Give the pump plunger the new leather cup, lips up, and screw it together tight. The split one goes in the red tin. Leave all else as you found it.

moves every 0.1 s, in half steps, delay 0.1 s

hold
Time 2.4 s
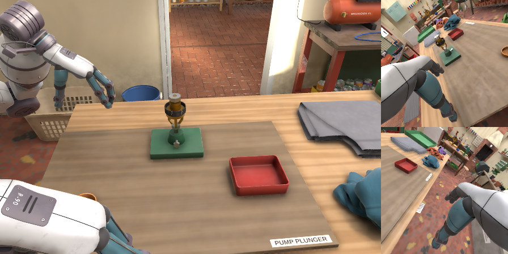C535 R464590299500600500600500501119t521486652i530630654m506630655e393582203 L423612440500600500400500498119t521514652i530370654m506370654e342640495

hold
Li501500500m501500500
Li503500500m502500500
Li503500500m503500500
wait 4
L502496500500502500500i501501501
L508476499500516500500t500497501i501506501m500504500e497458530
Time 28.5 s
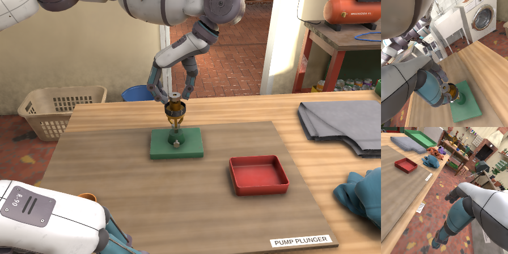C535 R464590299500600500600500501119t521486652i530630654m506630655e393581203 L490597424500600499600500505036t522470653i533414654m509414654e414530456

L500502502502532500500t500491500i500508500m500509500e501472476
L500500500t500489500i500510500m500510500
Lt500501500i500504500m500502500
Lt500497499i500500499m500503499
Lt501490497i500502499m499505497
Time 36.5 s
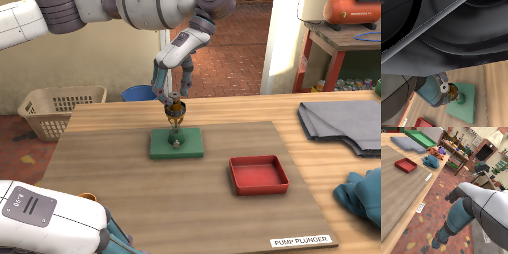C535 R464590299500600500600500501119t521486652i530630654m506630655e393582203 L490597425500600499583500555036t522471653i534414655m509414654e412553470

L500498498502560500500e515396440
L500496498502562500500e512390432
L500496500502564500500e508404433
L500498502502560502500t500498500i500503500m500503500e505426439
L500500502502548500500t500494500i500507500m500506500e503452459
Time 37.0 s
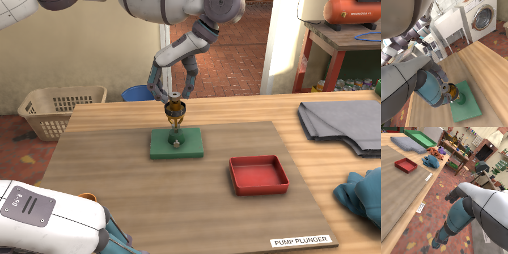C535 R464590299500600500600500501119t521486652i530630654m506630655e393582203 L490597424500600500600500505035t522470653i534415655m509414654e414530455

L500500500502532500500t500491500i500510500m500509500
L500500500502516500500t499490500i500506500m500510500
Lt500502500i500506500m500501500
Lt500496499i499503499m500502499
Lt500489497i499505498m500504497
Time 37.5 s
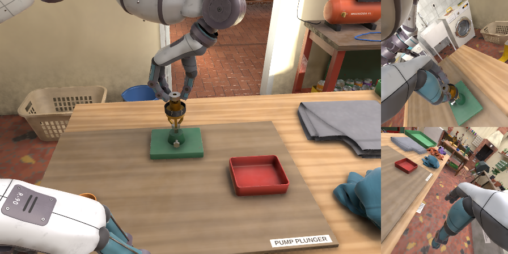C535 R464590299500600500600500501119t521486652i530630654m506630655e393582203 L490597425500600500599500490025t522467654i534423655m509420655e414527453

L500502500500496500500t500486496i499505497m500506497
L500500500500464500500t500488497i499505498m500505498
L500500500500422498500
L500500500500394498500
L500500500498388500500t501488497i499506498m499506498e467544582
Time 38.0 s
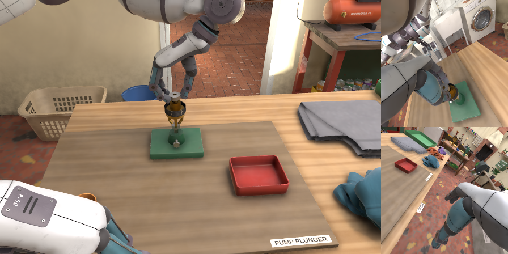C535 R464590299500600500600500501119t521486652i530630654m506630655e393582203 L490597425501600501594499534023t521465653i534422654m509420654e412530459

L500500498498388500500t501486496i499507498m499508497e451562604
L500500500498386498500t501485496i499508498e437564616
L500500500498384498500
L500500500498384498500
L500500500498386496500e402492590
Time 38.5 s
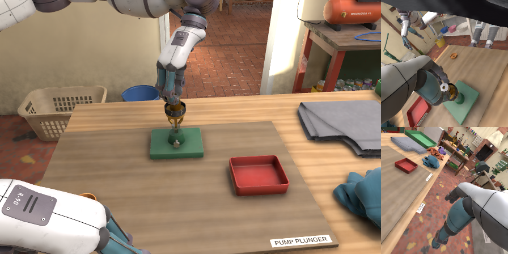C535 R464590299500600500600500501119t521486652i530630654m506630655e393582203 L490597425499600502523498597022t522465653i534423654m509421654e397541484

L500500500498388496500e400474576
L500500500498396496500
L500502500498406496500e426466541
L500502500500414496500
L500502502500422498500e451448510
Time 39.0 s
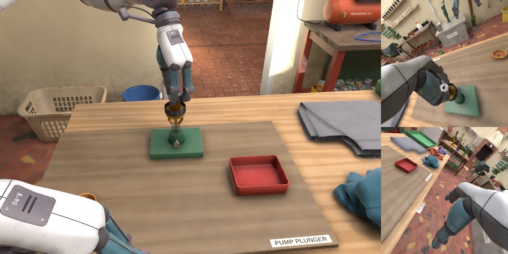C535 R464590299500600500600500501119t521486652i530630654m506630655e393582203 L490597424499600501440499580022t521465653i534423654m509421654e377532497

L500502502500430498500e462456504
L500502502500434498500e474472503
L500502502502434498500e485492506
L500502502502432500500e496506504
L500502502502432500500e508514501
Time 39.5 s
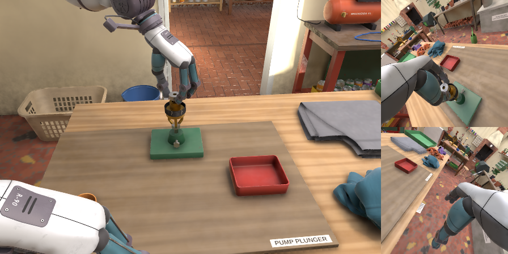C535 R464590299500600500600500501119t521486652i530630654m506630655e393582203 L490596424500600500406500533022t521464653i534423655m509421654e371527497

L500502502502430500500t503485496e518520498
L500502502502422500500e532530494
L500502504502414500500e547536487
L500502502502404500500e566544474
L500502502502394500500e584546458
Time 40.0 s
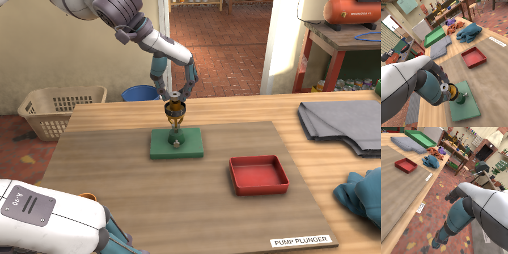C535 R464590299500600500600500501119t521486652i530630654m506630655e393582203 L490596424500600499406500465022t523464653i535422655m509421654e380535495

L500502502502386500500
L500502502502384502500e589488419
L500500502502384502500e584464406
L500500502504384504500
L500500502504384504500e568464404
